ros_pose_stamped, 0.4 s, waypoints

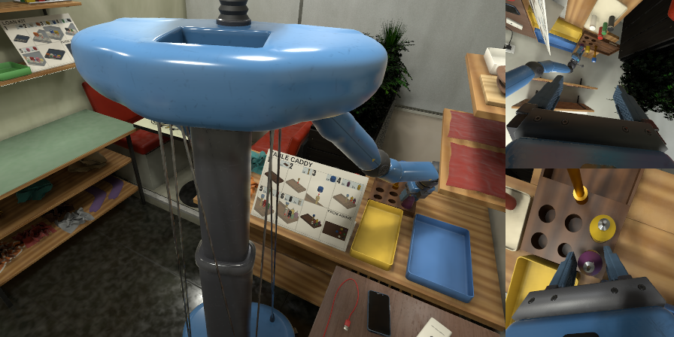R 422 -704 75, 40 7 -92, 17 -98 0, 51. L 511 -87 437, -3 -85 -53, 100 -4 0, 94. Base. Camera -708 -158 915, 82 12 -56, 16 -99 2
right_pose: {position: {x: 0.4223, y: -0.7045, z: 0.0751}, orientation: {x: -0.975, y: -0.085, z: -0.205, w: 0.017}}
right_gripper: {position: 0.0513}
left_pose: {position: {x: 0.5113, y: -0.0865, z: 0.4368}, orientation: {x: 0.629, y: 0.607, z: -0.349, w: 0.338}}
left_gripper: {position: 0.0940}
base: {forward: 0.0000, left: 0.0000, turn_left: 0.000}

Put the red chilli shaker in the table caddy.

right_pose: {position: {x: 0.4393, y: -0.6845, z: 0.1163}, orientation: {x: -0.963, y: -0.163, z: -0.213, w: 0.037}}
left_pose: {position: {x: 0.5114, y: -0.0863, z: 0.4367}, orientation: {x: 0.629, y: 0.607, z: -0.349, w: 0.338}}
base: {forward: 0.0001, left: -0.0001, turn_left: 0.000}
